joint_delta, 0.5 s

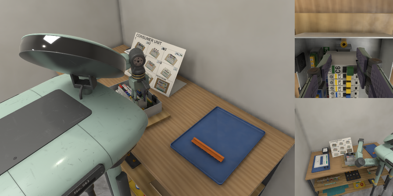R joints -96 106 60 127 59 102 67, 511 146 132, 0 0 -100, -96 29 0, 44. Torso joints 570. Base. Camera -88 -453 829, 57 53 -63, 65 -76 -4

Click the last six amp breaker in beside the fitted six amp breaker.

R499491513512513492498491 B500500500
